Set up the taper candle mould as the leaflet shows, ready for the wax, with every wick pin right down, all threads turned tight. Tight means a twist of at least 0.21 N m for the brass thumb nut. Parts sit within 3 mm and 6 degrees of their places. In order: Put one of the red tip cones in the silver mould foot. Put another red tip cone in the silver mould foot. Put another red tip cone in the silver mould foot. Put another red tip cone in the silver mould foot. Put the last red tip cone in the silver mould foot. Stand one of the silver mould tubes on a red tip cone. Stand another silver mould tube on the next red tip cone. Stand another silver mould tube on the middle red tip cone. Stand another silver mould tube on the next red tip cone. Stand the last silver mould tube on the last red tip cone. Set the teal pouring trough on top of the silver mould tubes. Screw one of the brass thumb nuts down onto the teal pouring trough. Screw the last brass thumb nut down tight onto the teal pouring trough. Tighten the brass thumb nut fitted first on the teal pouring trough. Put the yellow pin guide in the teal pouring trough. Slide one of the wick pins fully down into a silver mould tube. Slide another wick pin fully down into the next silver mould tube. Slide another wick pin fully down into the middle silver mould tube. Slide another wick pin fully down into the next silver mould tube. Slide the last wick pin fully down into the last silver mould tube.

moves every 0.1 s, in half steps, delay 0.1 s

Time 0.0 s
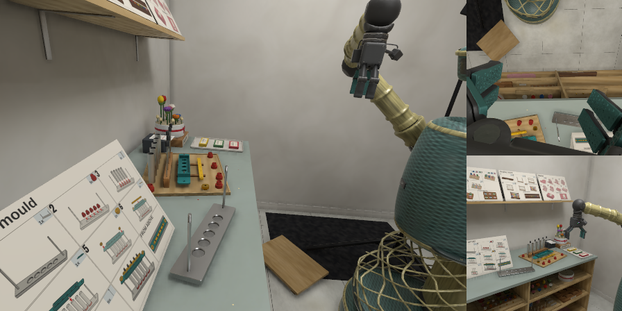C520 R599515446500600501466501406112e640489555

hold
B500500503
B500500510
B500500521
R500500497 B500500532
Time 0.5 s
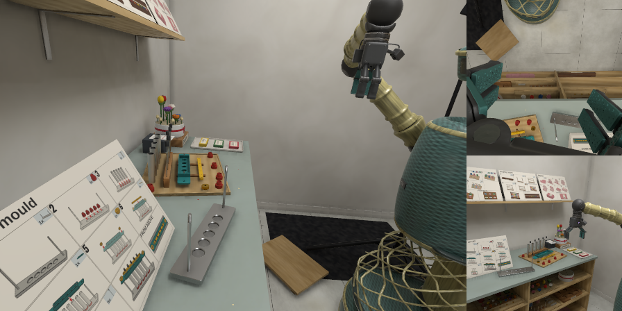C520 R600515442500600501469501405112e638489552

B500500542
R500500497 B500500551
B500500559
B500500565
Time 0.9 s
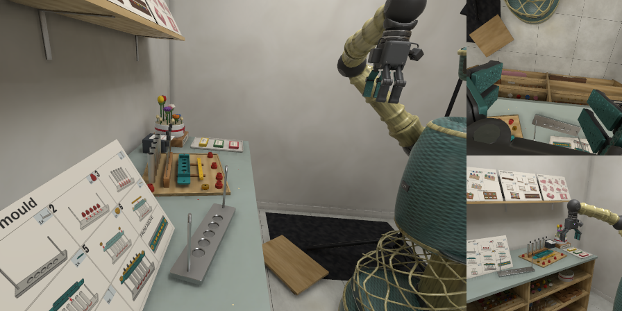C520 R605515422500600501483501401112e626489537

R503500497 B500500571
B500500576
B500500579
B500500580
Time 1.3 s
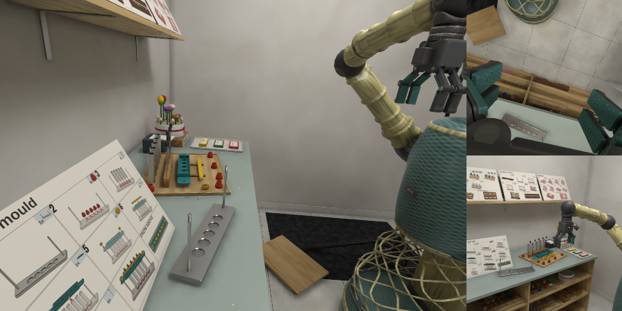C520 R619515395500600501506501400112e614489511

B500500580
B500500578
B500500575
R500500500 B500500571
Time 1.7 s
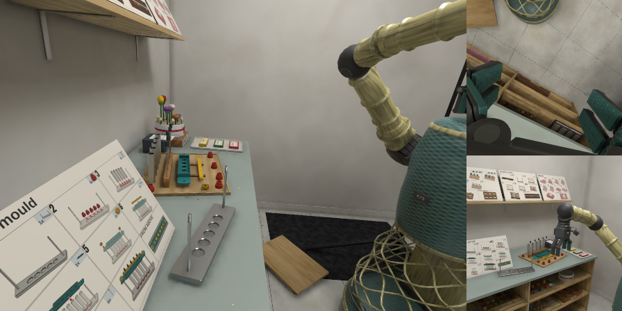C520 R640515370500600501529501404112e607489482

B500500565
B500500557
B500500549
B500500540
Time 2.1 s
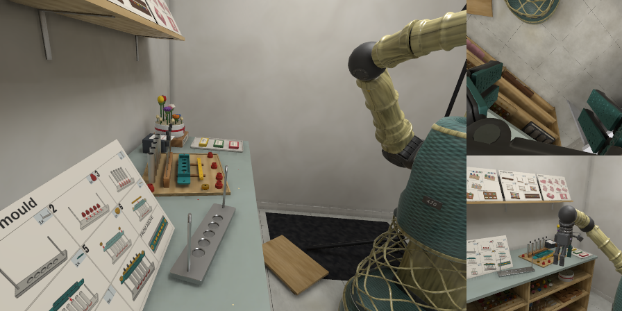C520 R658515355500600501545501411112e607489459

R499500501 B500500530
B500500520
B500500510
R497498503 B503500502
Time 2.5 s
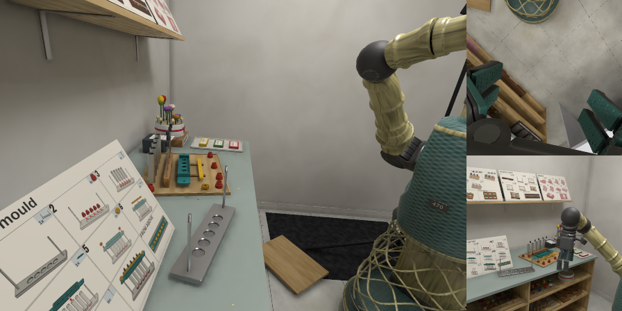C520 R666515350500600501551501414112e608489451

B510500499
B519500499
B527500500
R500502497 B534500500
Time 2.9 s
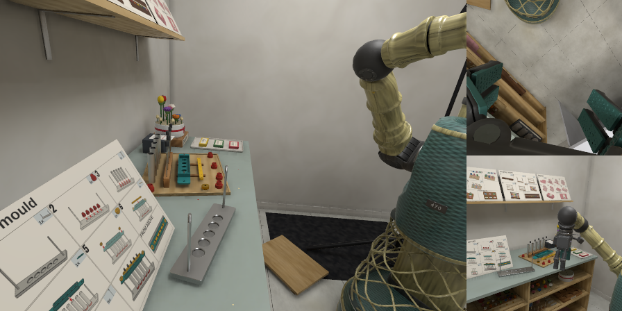C520 R659515347500600501551501414112e601489448

B542500500
B549500501
B555500501
B560500501
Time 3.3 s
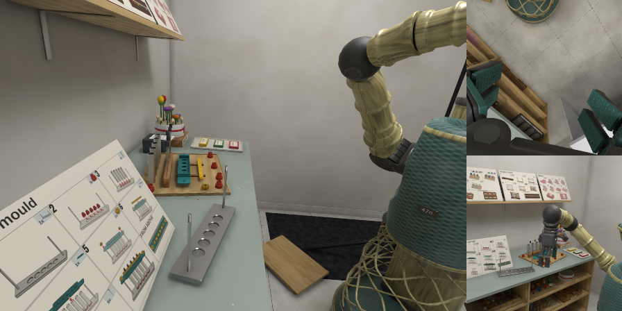C520 R642515336500600501551501414112e583489437

B564500501
B567500501
B570500501
B571500501
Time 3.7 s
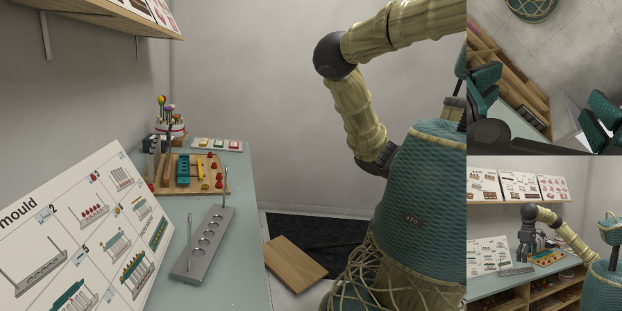C520 R617515321500600501551501414112e559489422

B571500501
B570500502
B568500502
B565500501
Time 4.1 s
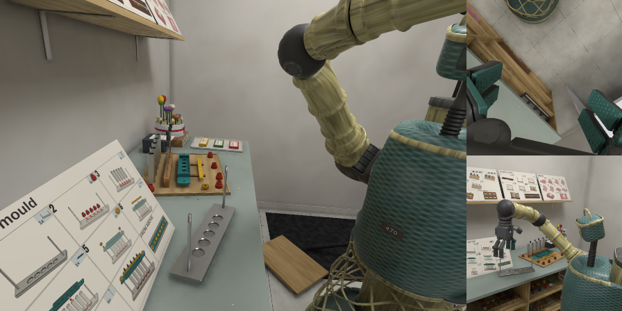C520 R592515305500600501552501414112e533489406

B561500501
B556500501
B549500501
B543500501
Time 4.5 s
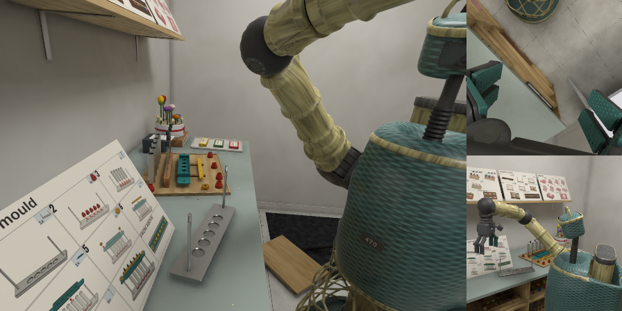C520 R571515292500600501552501415112e512489393

B536500500
B527500500
B519500500
B511500500
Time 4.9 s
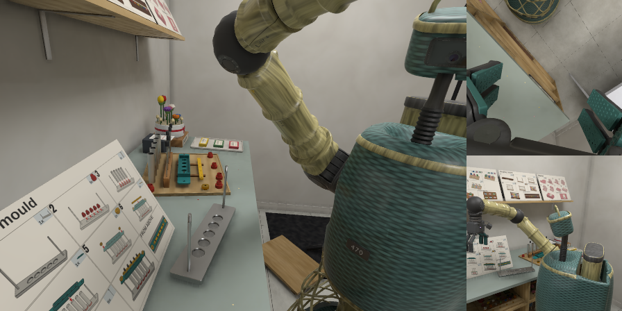C520 R561515286500600501552501415112e502489386

B504500498
B500500492
B499500481
B499500470
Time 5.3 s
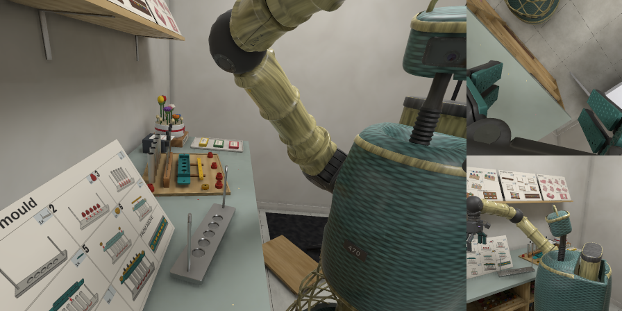C520 R557515287500600501550501413112e500489389

R496500501 B499500460
B500500451
B500500443
R499500501 B500500436
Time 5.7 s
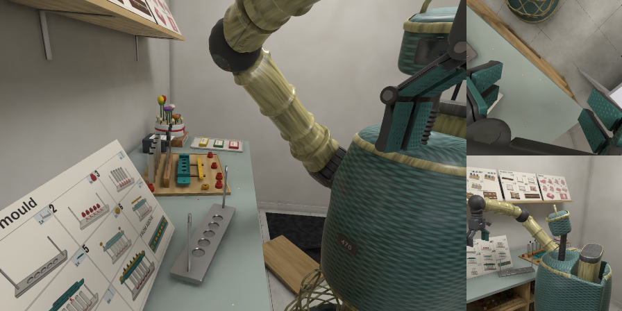C520 R541515298500600501537501407112e499489407

B500500430
B500500426
B500500422
B500500420
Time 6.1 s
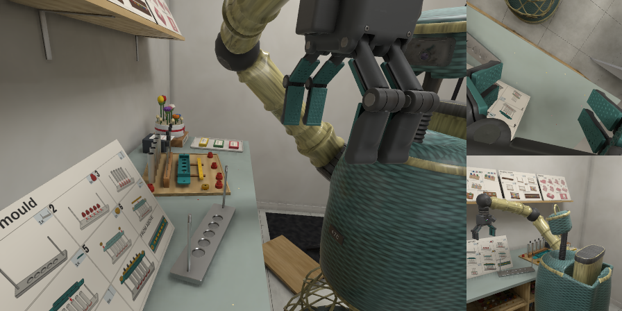C520 R520515320500600501516501401112e503489435

B500500420
B500500421
B500500423
B500500427
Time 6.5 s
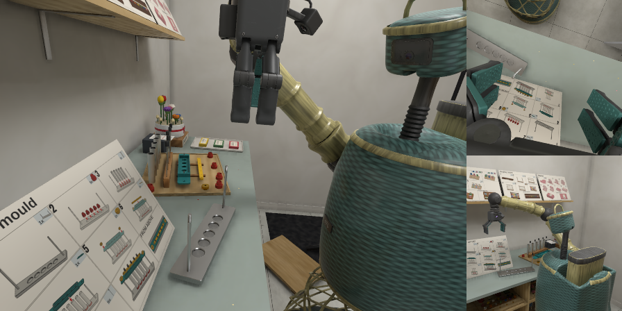C520 R503515347500600501492501400112e514489463

B500500433
B499500439
B499500447
B500500456
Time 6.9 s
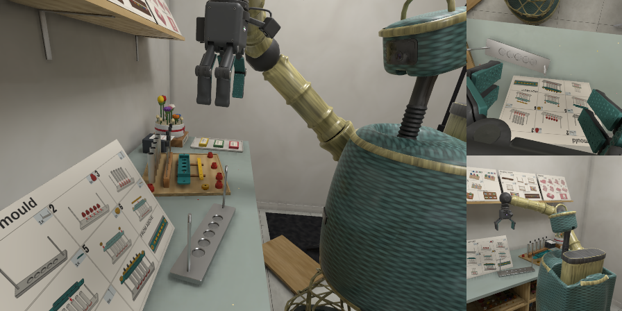C520 R495515371500600501474501404112e527489483

B501500465
R500500497 B500500475
B500500485
R501498496
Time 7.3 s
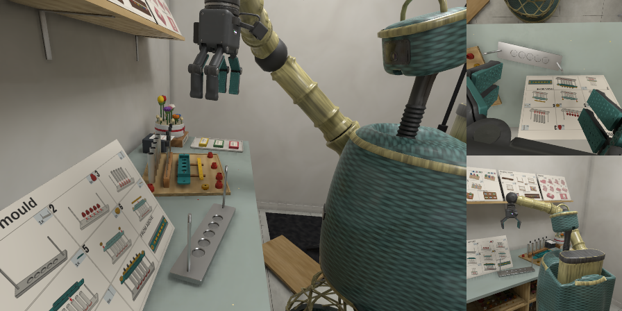C520 R493515382500600500466501406112e534489491

hold
R499502499
hold
hold
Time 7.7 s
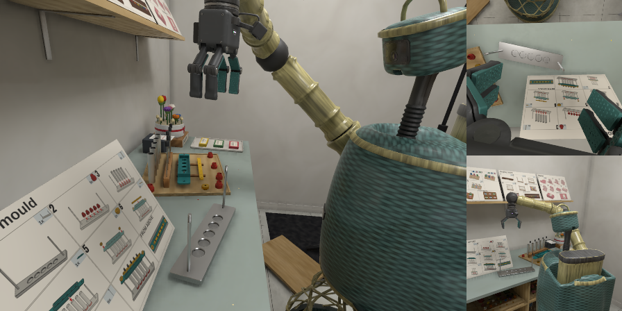C520 R493515382500600501466501406112e534489491

hold
R497508517500506500500
R496518538500514500500
R492528565500524500500
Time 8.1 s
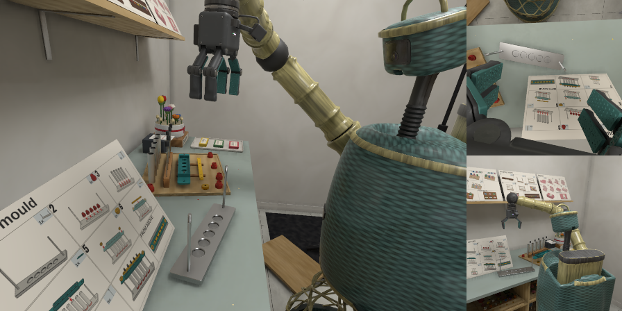C520 R492517385500600501461501408112e534490494

R493538582500532500500
R491542589500536500500
R490544593500538500500
R490544593500538500500
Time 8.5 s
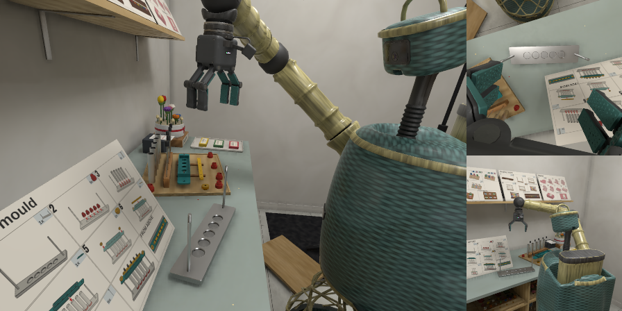C520 R490526404500600500439500421112e540492512

R490546593500538500500
R488546595500538500500
R488546595500540500500
R488546592500540500500
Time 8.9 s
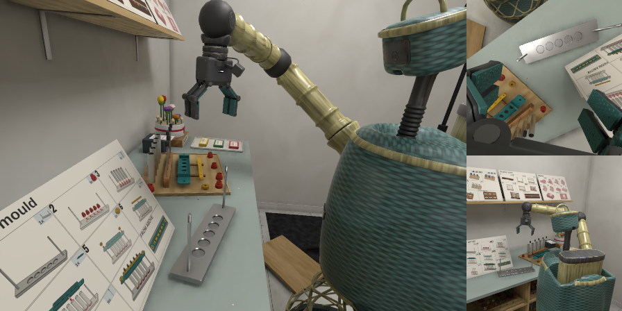C520 R487536425500600500418500442112e547496528

R487546591500538500500
R487546594501538499500
R487546596501538499500
R488546592501538501500
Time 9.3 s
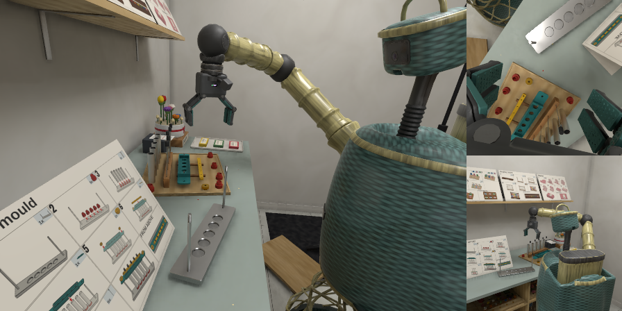C520 R485546445501600500405500468112e556501542

R488544589501538501500
R490544588500538500500
R487544588500536500500
R488542581500530500500
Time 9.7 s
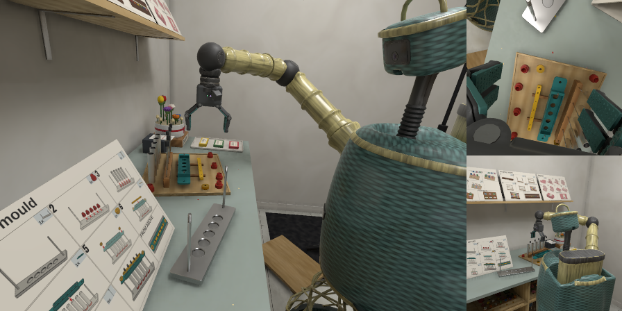C520 R482556465500600500400500496112e564506553

R491534567500524500500
R494526547501518501500
R496518530503512500500
R497508514
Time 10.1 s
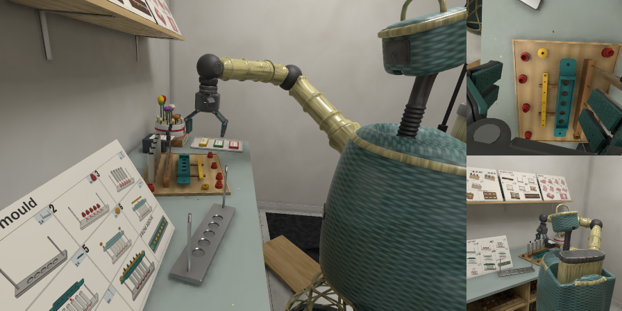C520 R480562476500600500401500511112e569510558

hold
R500500500500500500500
hold
R503496500
R514476497
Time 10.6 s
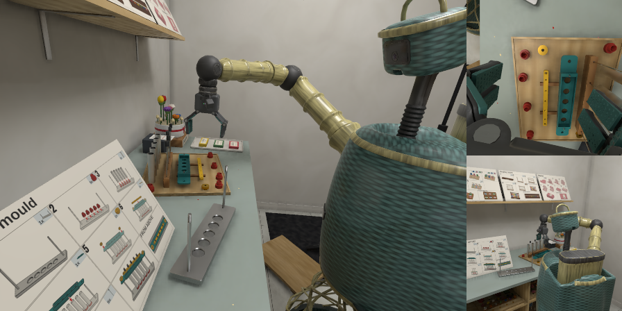C520 R480563477500600500401500512112e569510559

R528462491500498500460
R552474484500496500460
R569506481500496500460
R563548486500496500460
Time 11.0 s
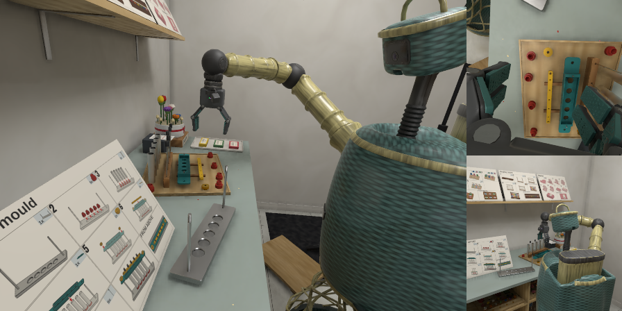C520 R488558475500600500400500510073e575508561

R547578489500494500465
R524598493e493542521
R507604496499496499500
R497598500499494499500
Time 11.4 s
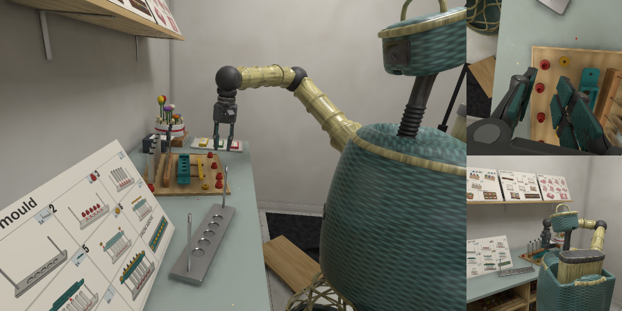C520 R497575473499600500400499506032e575515565

R496582501
R499558499500498500500
R499538499
R499520499
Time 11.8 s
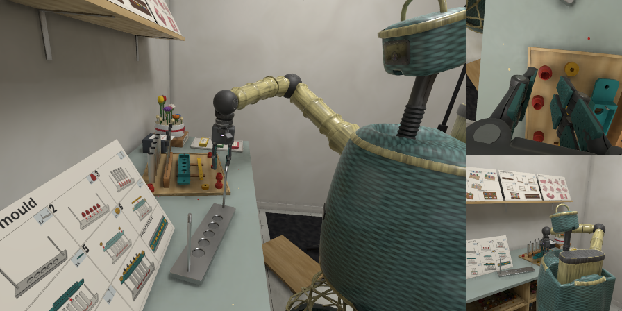C520 R496591473500600500400500504032e572520566

hold
hold
hold
hold
R500524500
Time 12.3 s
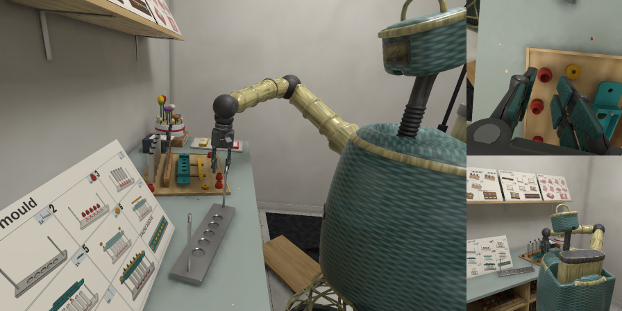C520 R496593473500600500400500504032e571521566

R499546501
R499554501
R500546500
R501536499
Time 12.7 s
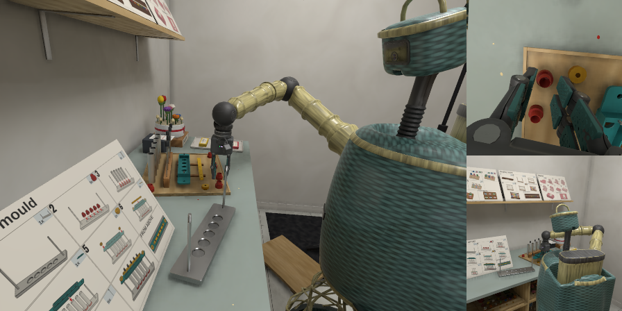C520 R496602473500600500400500504032e569525567

R501526499
R501514499
hold
hold
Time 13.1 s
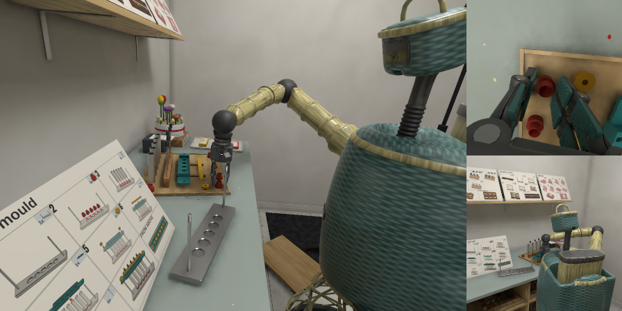C520 R496607473500600500400500504032e568526567

R499500499500500500480
hold
hold
hold
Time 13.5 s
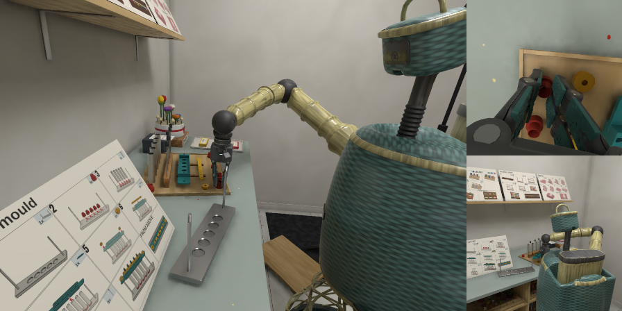C520 R496607473500600500400500504017e568526567

hold
R500500500500500500493
R500488500e503502503
R500466500e507494501
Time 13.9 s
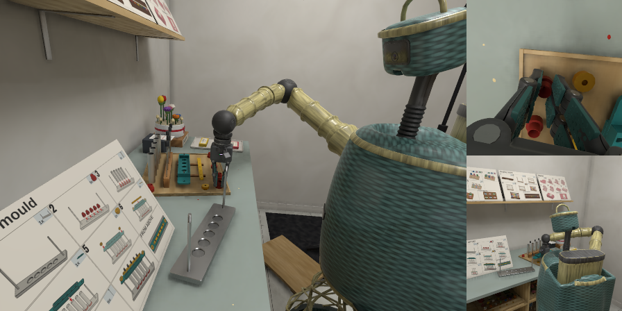C520 R496606473500600500400500504017e568526567

R500456500
R501462499
R500476497
R499490499
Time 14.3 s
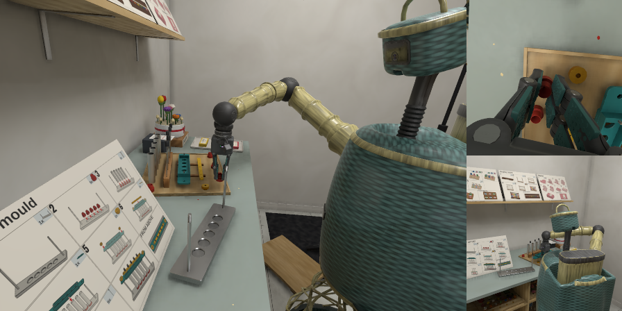C520 R496598473500600500400500504017e570523567

hold
R500500500
hold
R499484496
R494456486500502500500
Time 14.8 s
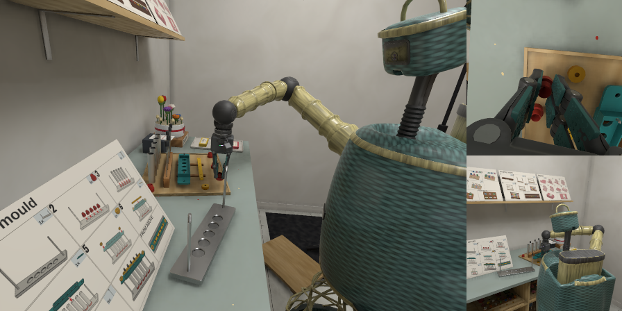C520 R496598473500600500400500504017e570523567

R490438465500504500500
R484438437500506500500
R476448413500508500500
R473462401500508500500
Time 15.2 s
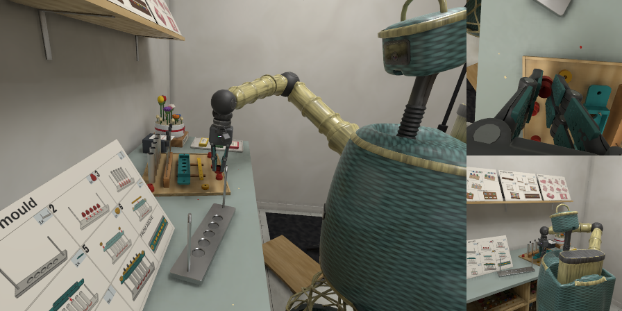C520 R493585463500600500400500507017e563514557

R475470400500508500500e434468430
R479478398500508500500
R483490394499508499500
R492500391497508500500
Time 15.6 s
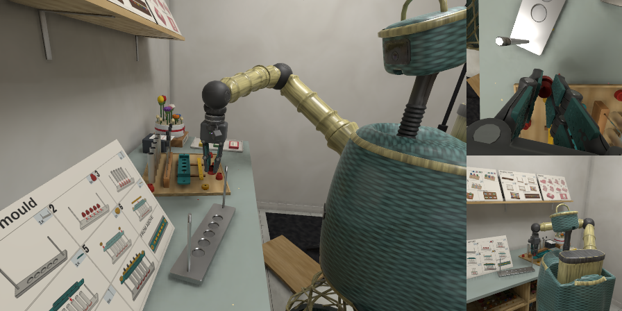C520 R488580442501600501401500514017e549507541

R500510394499508501500
R509520397499510501500
R514530397497510503500
R519538401497508503500
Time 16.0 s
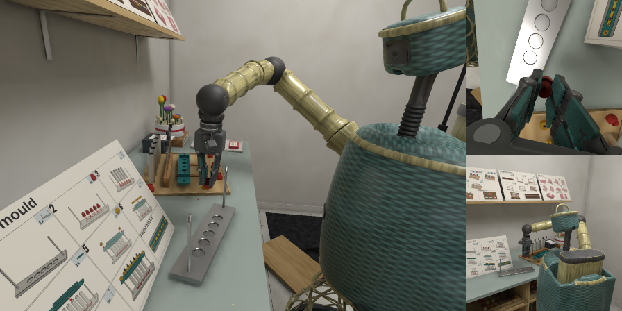C520 R488583419500600500402500521017e538502523

R517546416499508501500
R513552435497506500500
R508548457497504500500
R505540480
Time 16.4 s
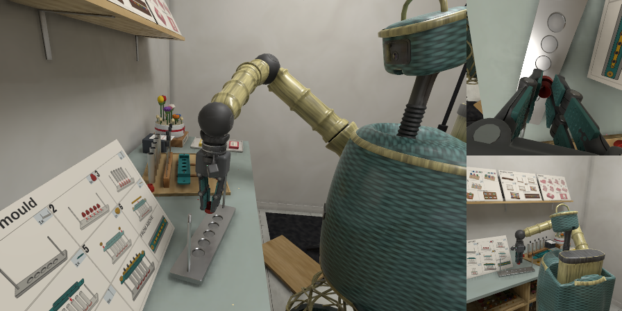C520 R492593402500600500403500526017e530503511

R503526494
hold
R500502500
hold
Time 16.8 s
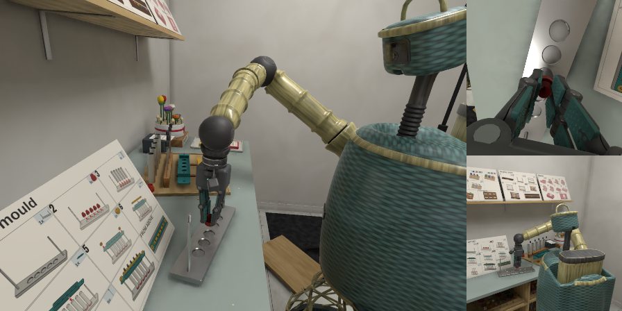C520 R492597400499600499403500526017e529505510

hold
R500520497
R500540494
R499540496
R499526499
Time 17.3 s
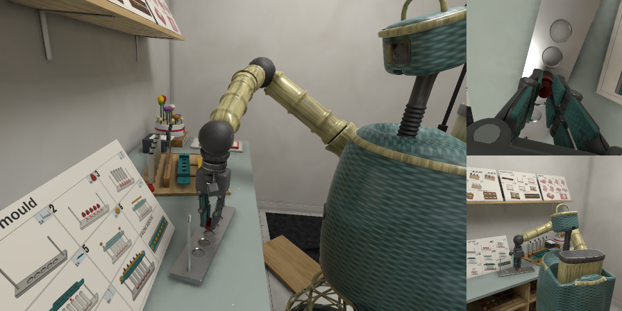C520 R492603399500600499403500526017e527507509

R500518500
R501516499
R501510499
hold
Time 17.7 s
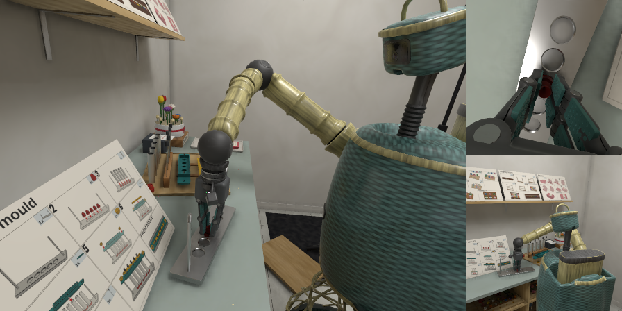C520 R492606399499600499403499526017e526508508

hold
R500504500500500500510
R500502500
hold
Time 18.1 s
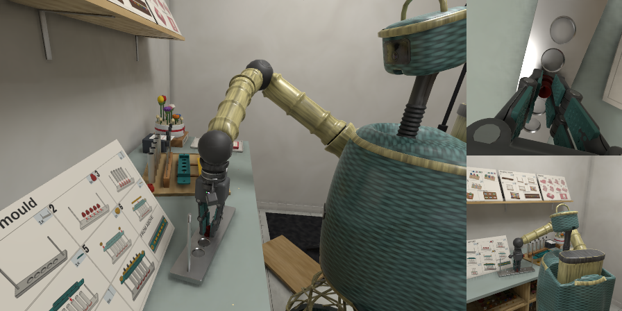C520 R492606399499600500403499526021e526508508

hold
hold
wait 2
R499472501
R494444509500500500505
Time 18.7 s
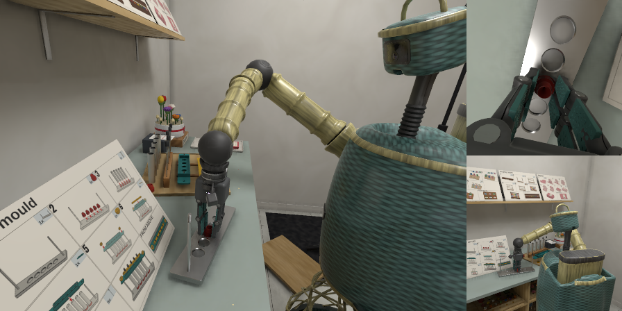C520 R492606399499600500403499526027e527507509

R479432527500498500500
R460436544500494500500
R444450560501492499500
R439460569503492500500
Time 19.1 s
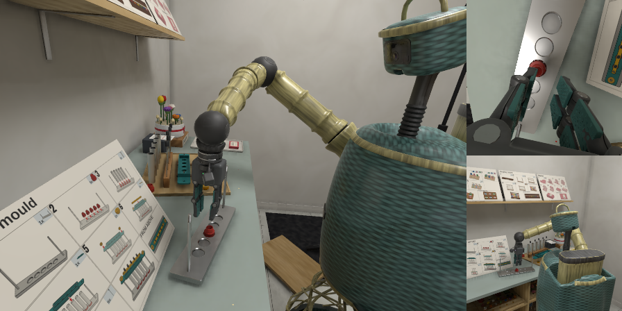C520 R486592406499600499403499523032e532505516

R434470573503494500500
R432476573
R429480573500498500500
R427484572
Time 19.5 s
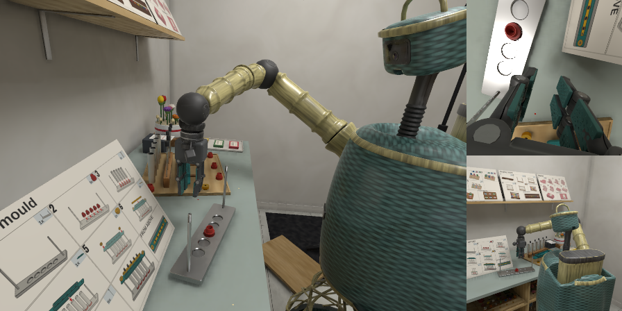C520 R471586422500600500402500519032e534509524

R426488573
R426492570
R426498570501496501500
R426504570501492501500
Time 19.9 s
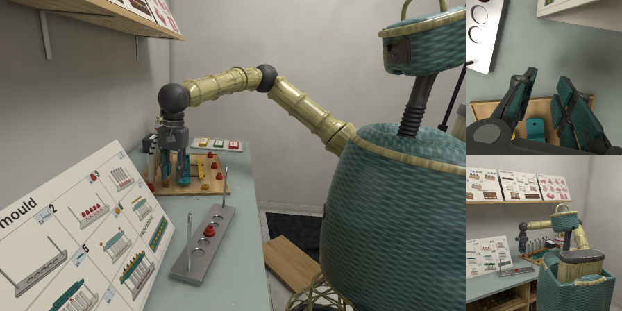C520 R455583437500600499402500519032e534513528

R426516567501492501500
R429524565501492501500
R438530555501492501500
R452532543501492501500
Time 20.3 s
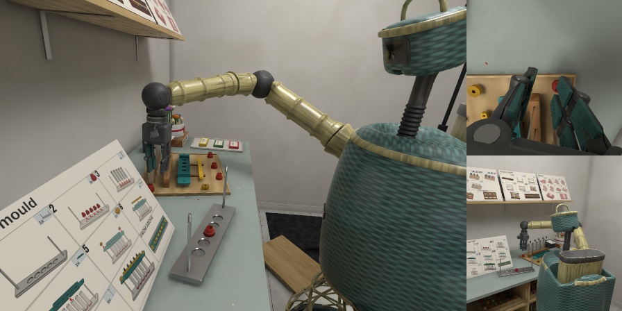C520 R439587452500600499401500512032e531521530

R469530526
R485524513501498501500
R493512504
R499504501
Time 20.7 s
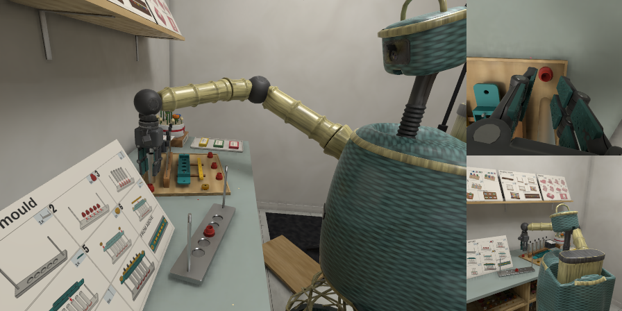C520 R434592457500600500400500509032e529524530

hold
hold
R500524497
R500546494500498500500
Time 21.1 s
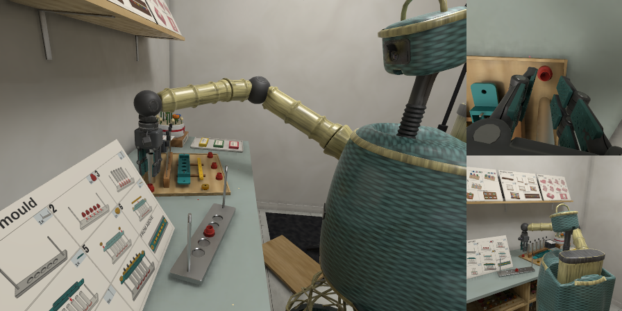C520 R433593458500600500400500509032e529525530

R500554494
R500544497500500500500
R500532500
R500526500
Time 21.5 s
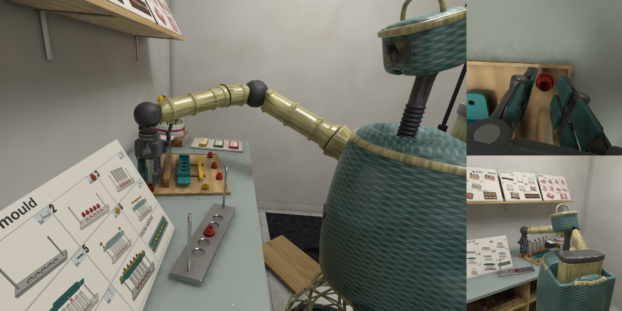C520 R433604457500600500400500508032e527529531

R500514500
hold
R501498499
R501500499500500500480
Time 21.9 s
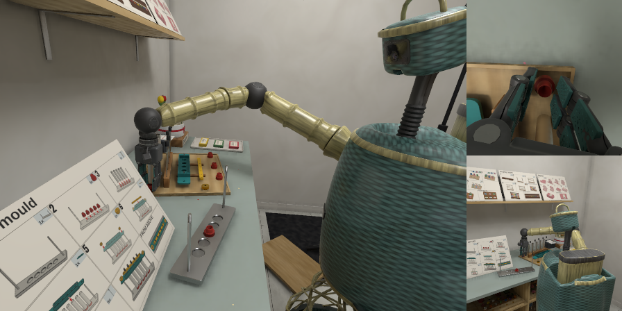C520 R433606457500600500400500509032e527530531

hold
hold
hold
R500488500
